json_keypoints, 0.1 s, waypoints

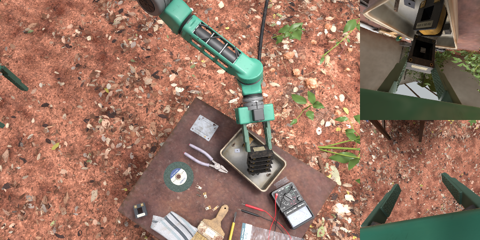R 215 -240 295, 24 14 -96, 82 -55 12, 104. L 491 403 105, 93 -15 -34, 16 99 0, 58. Base. Camera 597 112 943, -31 9 -95, 29 96 0
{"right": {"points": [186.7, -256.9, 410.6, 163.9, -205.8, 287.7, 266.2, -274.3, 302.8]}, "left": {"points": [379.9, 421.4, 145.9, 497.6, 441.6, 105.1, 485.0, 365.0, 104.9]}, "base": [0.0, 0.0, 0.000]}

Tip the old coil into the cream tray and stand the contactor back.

{"right": {"points": [186.4, -257.0, 410.6, 163.6, -205.9, 287.7, 265.9, -274.4, 302.8]}, "left": {"points": [380.7, 419.7, 147.7, 497.4, 434.8, 106.2, 486.2, 367.8, 105.9]}, "base": [-0.3, 0.0, 0.000]}
